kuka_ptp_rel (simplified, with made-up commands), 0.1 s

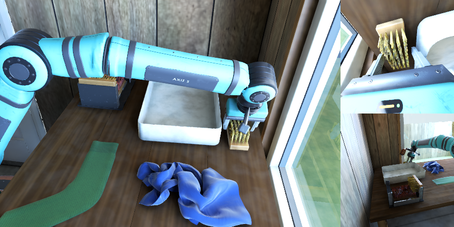R joints 35 31 69 23 79 -89, 849 -443 47, 24 30 -92, -77 64 0, 74. Base. Camera 264 -859 587, 48 65 -59, 81 -58 3

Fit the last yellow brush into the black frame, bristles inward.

PTP_REL {A1 -0.01, A2 0.03, A3 -0.03, A4 -0.01, A5 0.09, A6 0.06}
GRIP(34.3)
